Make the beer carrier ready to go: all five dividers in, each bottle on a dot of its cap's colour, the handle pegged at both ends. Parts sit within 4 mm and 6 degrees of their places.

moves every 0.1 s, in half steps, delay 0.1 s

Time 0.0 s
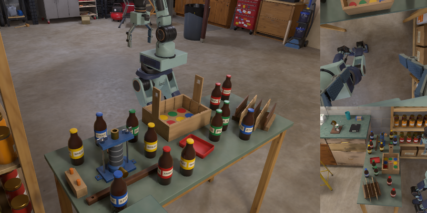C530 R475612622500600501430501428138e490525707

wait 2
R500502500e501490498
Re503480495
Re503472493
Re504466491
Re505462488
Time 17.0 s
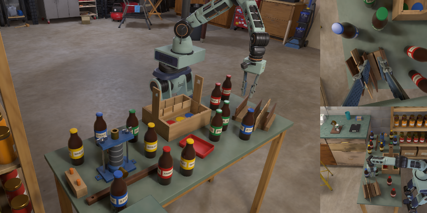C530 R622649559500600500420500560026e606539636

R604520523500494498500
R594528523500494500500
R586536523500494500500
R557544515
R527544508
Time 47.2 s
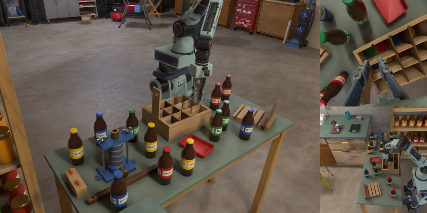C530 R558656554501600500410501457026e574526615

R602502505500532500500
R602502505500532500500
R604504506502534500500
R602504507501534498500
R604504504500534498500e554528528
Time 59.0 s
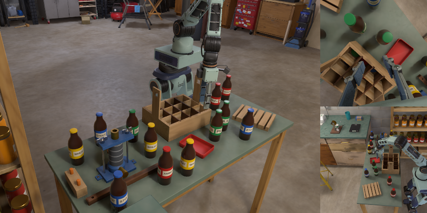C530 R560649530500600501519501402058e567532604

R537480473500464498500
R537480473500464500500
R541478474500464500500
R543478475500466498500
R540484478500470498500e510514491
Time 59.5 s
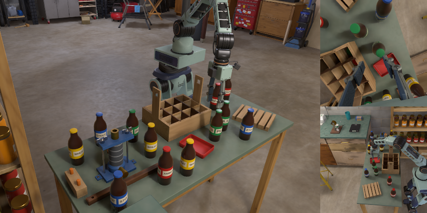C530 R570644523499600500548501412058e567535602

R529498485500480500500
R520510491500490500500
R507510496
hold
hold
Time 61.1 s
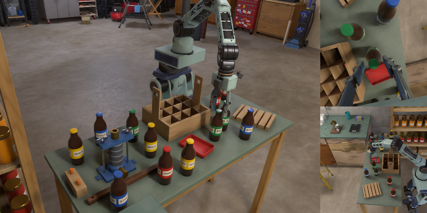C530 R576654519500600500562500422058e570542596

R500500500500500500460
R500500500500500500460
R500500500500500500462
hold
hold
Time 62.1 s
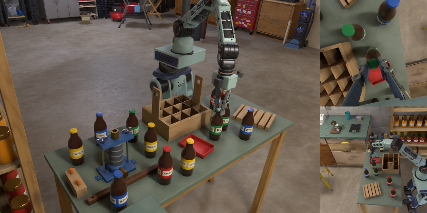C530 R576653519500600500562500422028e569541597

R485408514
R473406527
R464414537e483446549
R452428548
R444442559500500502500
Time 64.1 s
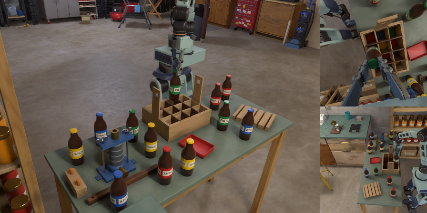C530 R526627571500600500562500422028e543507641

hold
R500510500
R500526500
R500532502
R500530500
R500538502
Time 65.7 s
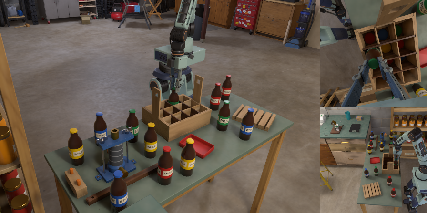C530 R526652571500600500562500422028e547514623

hold
hold
hold
hold
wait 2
R502482500
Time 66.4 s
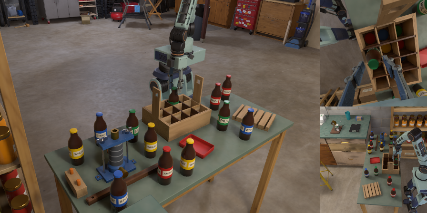C530 R526652571500600500562500422058e547514622

R507462494
R522454478
R538458462
R558470449500500500500
R572480442
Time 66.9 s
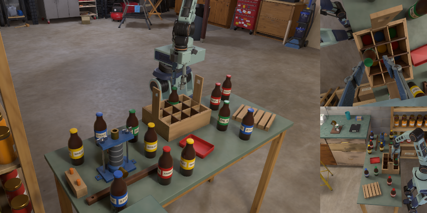C530 R531643566500600500562500422058e548512627

R581488442
R586492445
R587496453e542520478
R591500458
R595500465
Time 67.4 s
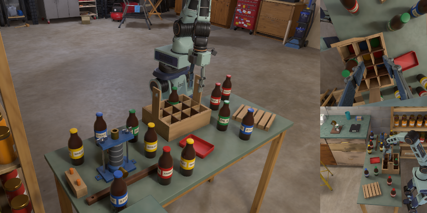C530 R550640553500600500562501422058e558517621

R596500471
R597502477
R598504481
R587504487
R573506495
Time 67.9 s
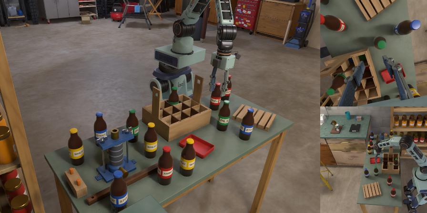C530 R579640544499600500562501422058e569523617

R549514497
R526518498
R510514500
hold
hold
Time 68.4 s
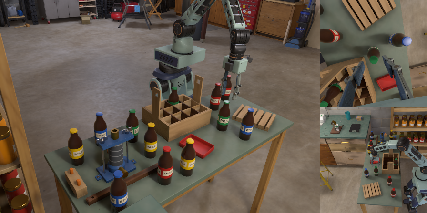C530 R591643543500600500562500422058e575526615

hold
hold
hold
R495524497e511512493
R493548496
R495554497
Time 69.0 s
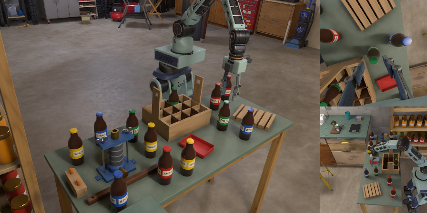C530 R591644543500600500562500422058e575527615

R498544499
R499526502
hold
hold
hold
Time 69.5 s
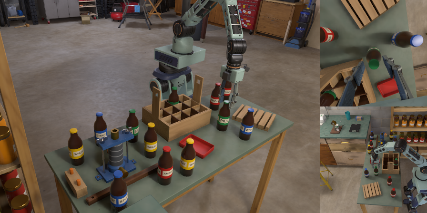C530 R590655543500600500562500422058e577531611

R500500500500500500460
R500500500500500500460
R500500500500500500460
R500500500500500500460
R500500500500500500467
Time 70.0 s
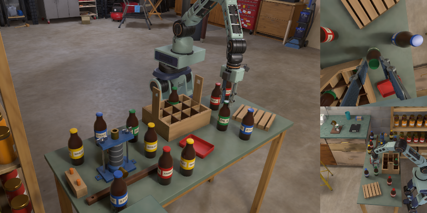C530 R590655543500600500562500422033e577531611

R500500500
R500496500
R500480500
R500456500
R496428501
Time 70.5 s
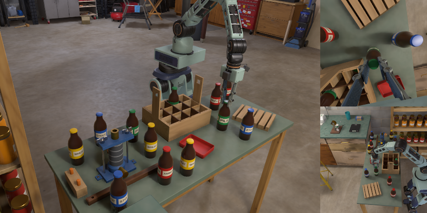C530 R590653543500600500562500422028e577530612

R491410504
R481402507
R470408511
R455426519
R442446524
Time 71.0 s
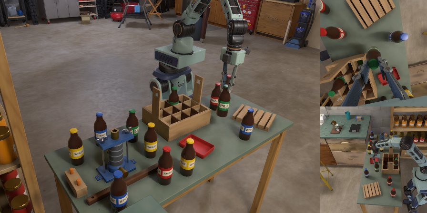C530 R586631544500600500562500422028e570521621

R427470530e469472532
R418488534
R425498532
R437502527
R459512516502500501500
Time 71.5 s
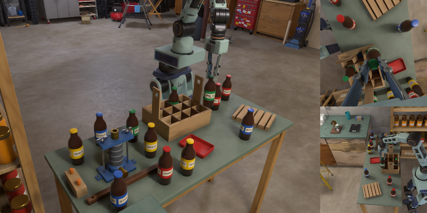C530 R567624552501600500562499422028e560513630

R478518509
R493512504
hold
hold
hold
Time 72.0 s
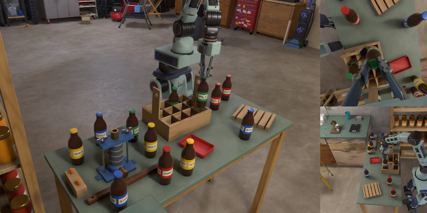C530 R561628555500600501562501422028e558512630

R498512500
R498526500499500502500
R498530500
R500528500500500500500
R500538500
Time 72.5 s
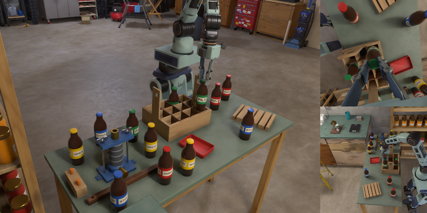C530 R561633555499600500562501422028e559513628

R500552500
R500560500
R500560502
R500548502
R500532500
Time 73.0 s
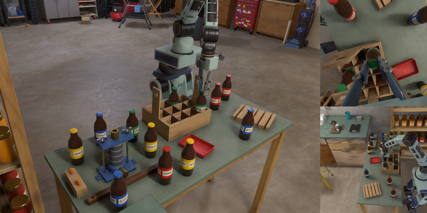C530 R561648555499600500562500422028e562518620

R500514500
hold
hold
R500502502500500500530
hold
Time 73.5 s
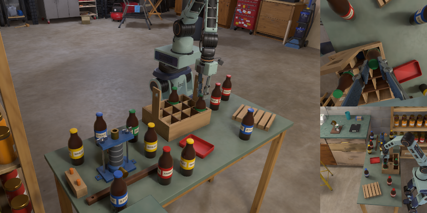C530 R560652555499600500562500422028e563520617

hold
R500500500
hold
hold
hold
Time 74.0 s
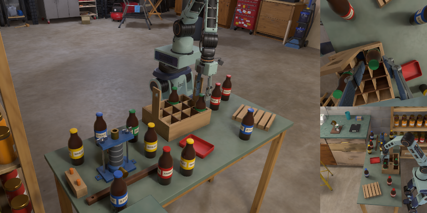C530 R561652555499600500562500422058e563520617

hold
R501478498
R506458492
R521452475e511496512
R538458454
R557472439
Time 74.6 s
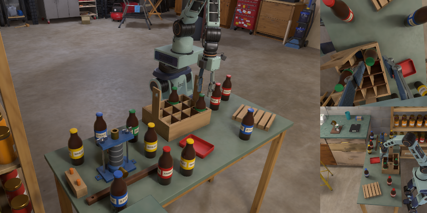C530 R562645552500600500562500422058e563519620

R570482432
R581488434
R586494438
R590498448
R594500455e543546473
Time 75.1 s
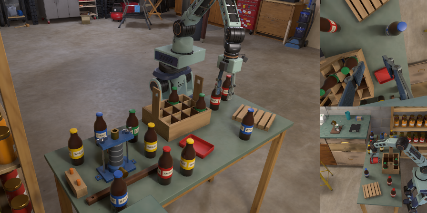C530 R585640534499600501562501422058e572528611

R600500462e544548479
R600502470e541548482
R592504480e536544485
R579506487e530538489
R552514494499500496500e521526493
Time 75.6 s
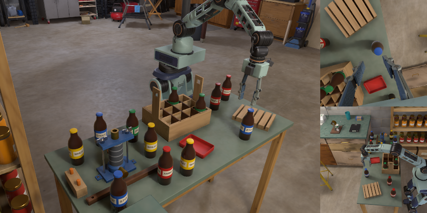C530 R611640526498600500562501422058e584542605

R530520497e513518495
R512514497e505508497
hold
hold
hold
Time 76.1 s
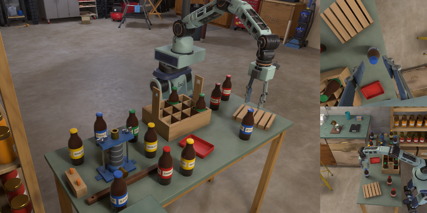C530 R617643525500600500562500422058e587546603

hold
hold
R498500500
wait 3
R496526499
R491550496
R493554496
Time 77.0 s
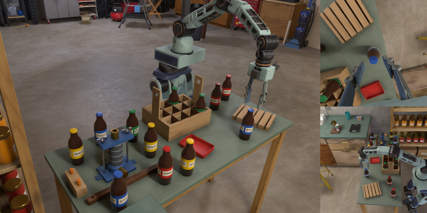C530 R616645525500600500562500422058e587547603

R498540499
R500522502
hold
R500500500
hold
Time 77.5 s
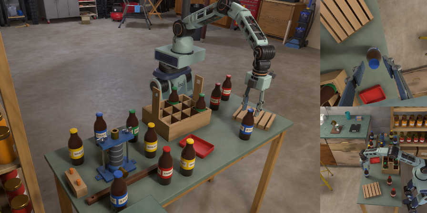C530 R615654525500600500562500422058e588550601

R500500500500502500460
R500500500500502500460
R500500500500500500460
R500500500500500500460
R500500500500500500463
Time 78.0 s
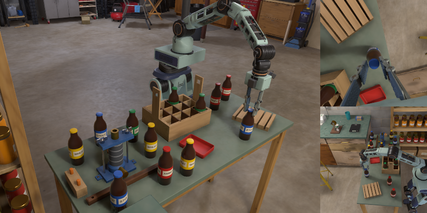C530 R615654525500600500562500421030e588550601

hold
hold
hold
R498496500
R494480499
R485458497
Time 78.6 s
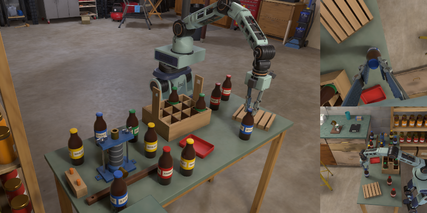C530 R615654525500600500562500421027e588550601

R464434496498500500500
R442424499
R430424500
R422430502
R420436509
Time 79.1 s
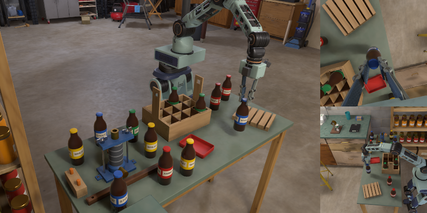C530 R604639524500600499562499421027e581540604

R419436515
R419436521e467454533
R418438528500500502500
R424440536
R426440542
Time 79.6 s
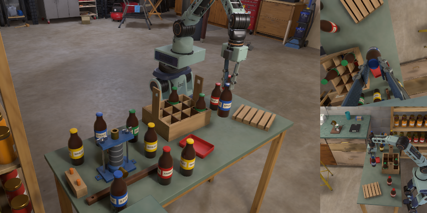C530 R582622529500600500562500421027e570526612

R431442549
R435442556
R439444564
R443448571
R450460576
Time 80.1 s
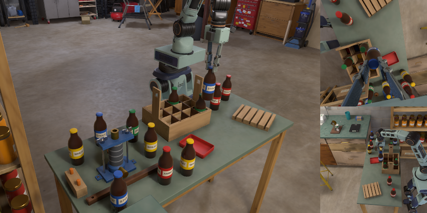C530 R565609541500600499562500421027e558513628

R457472578
R466494574
R474516564
R483540551
R488560538
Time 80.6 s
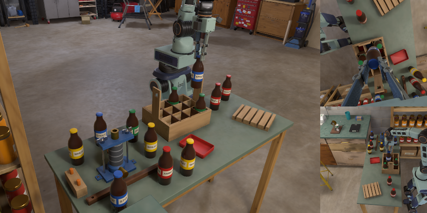C530 R552603561500600499562499421027e547506646

R493578522
R496582511
R499572504
R500550502
R500526502
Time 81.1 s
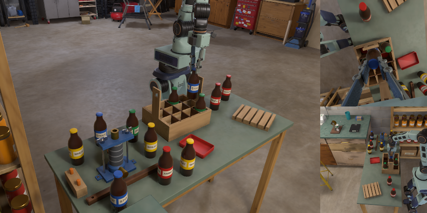C530 R550624568500600500562500421027e548507643

hold
hold
hold
hold
hold
R500512498
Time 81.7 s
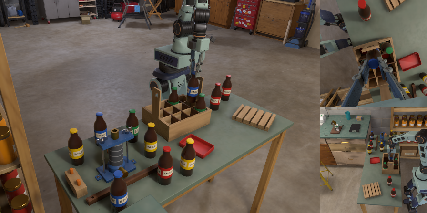C530 R550628568500600500562500421027e550507641

R500526498502500500500
R500532500
R500528500
R500538502
R500550500e523516466
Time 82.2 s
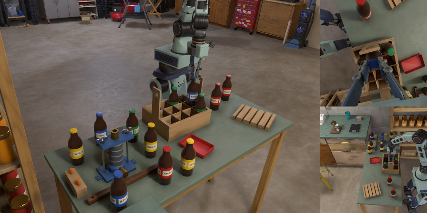C530 R550635568500600501562501421027e552509636

R500560500e525522457
R500560500
R499550502
R500532500
R500514500
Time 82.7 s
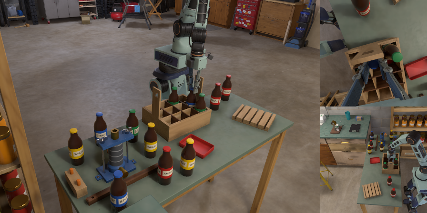C530 R550650568500600501562501421027e557514625

hold
hold
hold
R500504502500500500530
hold
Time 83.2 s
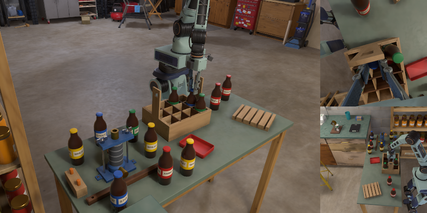C530 R550652568500600501562501421027e557515624

R500504500
hold
hold
hold
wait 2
R500484500
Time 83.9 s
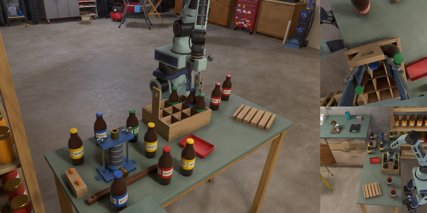C530 R550653568500600501562501421058e557515623

R500468500
R500454500
R500446500
R500448500
R500458500
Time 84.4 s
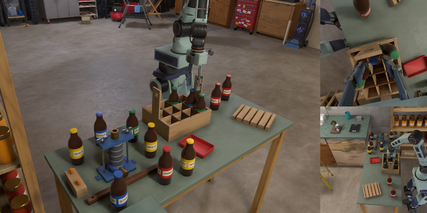C530 R550643568500600500562500421058e555512630

R500476500
hold
hold
hold
R500500500
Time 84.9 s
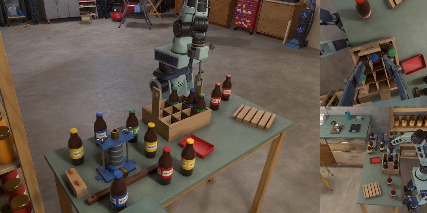C530 R550638568500600501562501421058e553510634

B499499500
B497496500
B495492500
B492488500
B490483500
B488479500
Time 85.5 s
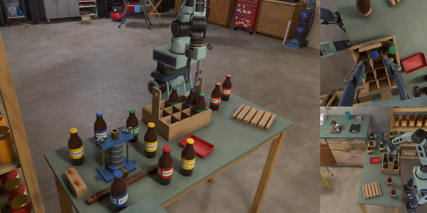C530 R547638567500600501562501421058e550510633

B485476500
B483473500
B482470500
B481468500
B479466500
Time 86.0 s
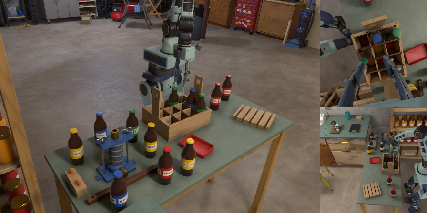C530 R531637563500600501562501421058e534510629

B478465500
B477463500
B477462500
B477462500
B477463500
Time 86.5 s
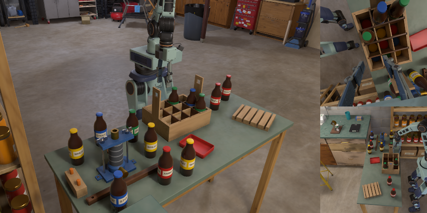C530 R508638557500600501562501421058e512510623

B478464500
B479465500
B480466500
B481469500
B482472500
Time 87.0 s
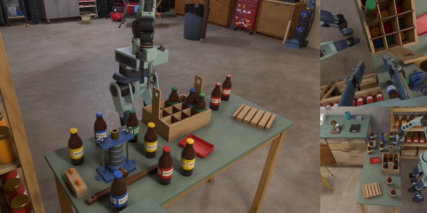C530 R486638551500600501562501421058e489510617

B485475500
B487478500
B489481500
B491486500
B494490500
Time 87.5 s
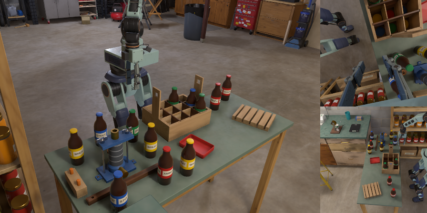C530 R471638547500600501562501421058e474510613

B497494500
hold
hold
hold
hold
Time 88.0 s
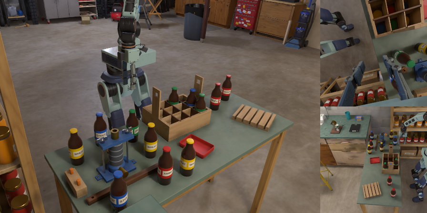C530 R468638547500600501562501421058e471510612

hold
R501486498
R502474491
R506478474
R510492455
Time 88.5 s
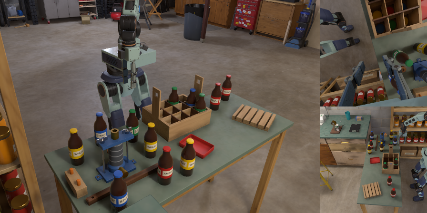C530 R468635546500600501562500421058e471509614

R516506430
R519514415
R520520409
R521522409498498499500
R519522415
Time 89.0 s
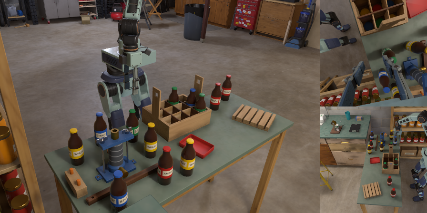C530 R472636527500600501562501421058e476517599

R516522428
R509524451
R504526474
R502516489
R501506498
